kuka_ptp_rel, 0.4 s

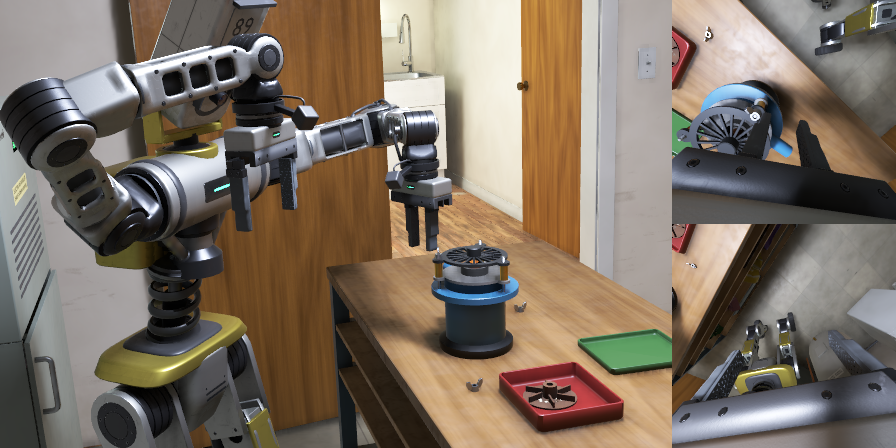R joints 143 48 -104 119 -47 97 -111, 296 -171 1224, 0 0 -100, 0 -100 0, 110. L joints 100 68 -90 125 -81 96 -57, 350 260 1062, 0 0 -100, -91 41 0, 34. Torso joints 462. Base. Camera 910 -1141 1497, -45 86 -25, 89 45 -6

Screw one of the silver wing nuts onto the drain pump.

R: PTP_REL {A1 -0.06, A2 0.03, A3 -0.04, A4 -0.06, A5 -0.06, A6 0.01, A7 -0.09}
L: PTP_REL {A1 -0.82, A2 -2.04, A3 0.10, A4 -5.67, A5 -0.99, A6 0.14, A7 -3.67}
